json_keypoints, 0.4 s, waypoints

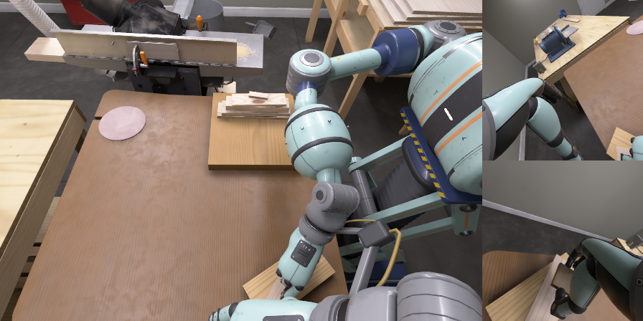R 435 272 54, 0 0 -100, 57 82 0, 25, tips 16 19 106, 17 75 107, 7 45 64, -10 42 56. L 531 365 261, -1 0 -100, -100 0 1, 96, tips 15 12 123, 21 -106 124, 4 -106 125, -13 -107 122. Camera 563 375 659, -2 -56 -83, -100 1 2
{"right": {"points": [434.1, 271.7, 174.1, 421.6, 252.9, 54.0, 447.5, 290.3, 54.1], "thumb": [16.1, 19.3, 106.4], "index": [16.6, 74.7, 107.1], "middle": [6.6, 44.9, 63.6], "ring": [-10.3, 42.3, 55.7]}, "left": {"points": [532.1, 364.8, 381.4, 472.7, 364.8, 262.1, 588.6, 365.1, 260.8], "thumb": [15.0, 12.0, 123.1], "index": [21.1, -105.6, 124.2], "middle": [4.0, -106.2, 125.3], "ring": [-12.6, -106.9, 121.5]}}

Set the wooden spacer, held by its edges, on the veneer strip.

{"right": {"points": [433.7, 271.6, 154.3, 425.4, 259.1, 34.3, 442.7, 284.0, 34.3], "thumb": [16.9, 24.8, 105.1], "index": [16.9, 69.8, 106.2], "middle": [6.6, 44.9, 63.5], "ring": [-10.2, 41.9, 56.4]}, "left": {"points": [530.3, 364.7, 381.3, 472.1, 364.8, 261.3, 588.1, 365.0, 261.2]}}
